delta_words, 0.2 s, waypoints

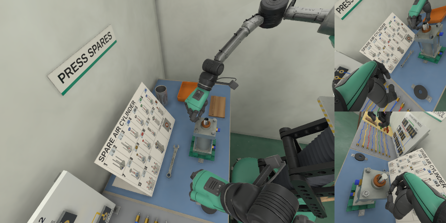R 80 547 442, 1 100 -2, -70 0 -71, 1, tips 16 35 106, 19 58 108, 7 44 67, -9 40 60, -21 39 54. L 63 495 132, -1 100 1, 76 1 -65, 8, tips 18 -31 107, 18 -63 108, 6 -44 74, -10 -40 66, -22 -39 59. Base. Camera 729, -7 74 67, 100 10 0

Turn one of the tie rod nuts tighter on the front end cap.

R down 2 away 1 cw 10 close 1t505523485i505477483m500500497r500501498l500501498 L right 0 open 1t501501500i500499500m500500500r500500500l500500500 B500500500
